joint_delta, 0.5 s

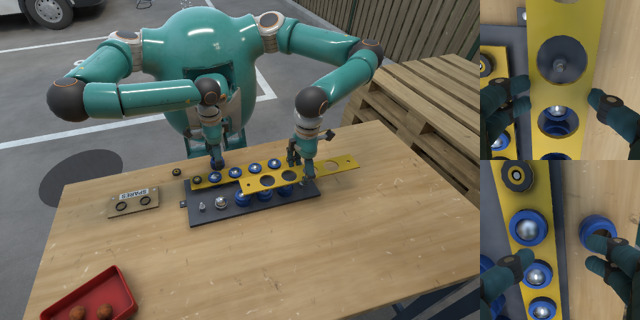R joints 99 42 -81 121 90 -82 -80, 331 -32 930, 1 -1 -100, -100 1 -1, 49, tips 0 -34 145, 12 33 147, -12 33 146. L joints 82 60 -64 103 -92 92 61, 462 190 937, -2 1 -100, 100 1 -2, 52, tips 0 35 145, 12 -34 146, -12 -34 146. Torso joints 473. Base. Camera 924 -73 1493, -70 14 -70, 24 97 -5

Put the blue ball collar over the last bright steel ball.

R494471492573475501602501t500500500i500501500m500500500 L500500500500500500500485t500471492i500525494m500524493 B500500500
